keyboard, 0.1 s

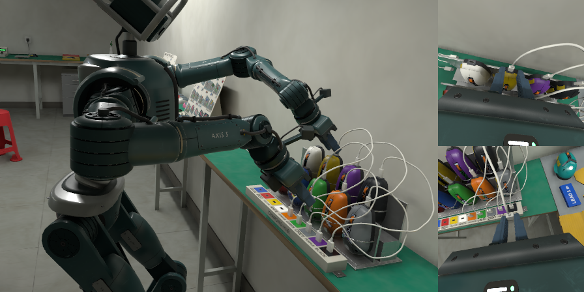R 211 333 775, 65 72 24, 35 0 -94, 15. L 345 296 1066, 67 70 24, 35 0 -94, 26. Base. Camera 1307, 2 28 96, 100 -7 0

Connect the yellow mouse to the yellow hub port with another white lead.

R> a1 f1 w7 x15 L> a8 r7 w1
